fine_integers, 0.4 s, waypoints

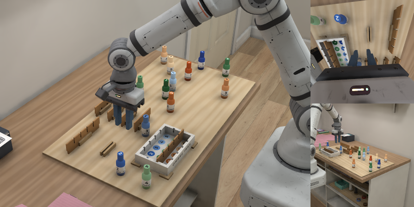R 514 275 103, -1 0 -100, 100 5 -1, 26. Camera -103 1093 894, 43 -69 -58, -84 -55 3
51357,27461,10278,-21633,-22682,43,2604

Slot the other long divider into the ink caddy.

61740,31201,9427,-21662,-22688,-24,2604
